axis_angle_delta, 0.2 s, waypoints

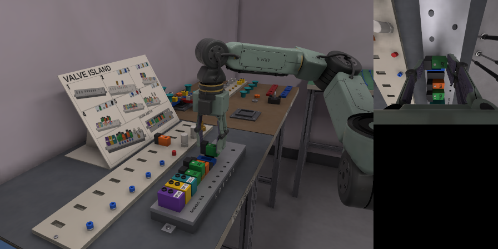R 600 -114 82, 0 -1 -100, -100 0 0, 51. Base. Camera 333 535 425, 43 -82 -38, -89 -46 -2

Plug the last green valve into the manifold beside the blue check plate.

position: 0.0 0.0 -0.2; rotation: 0.59 -0.81 0.07 0.1; gripper: 4.1
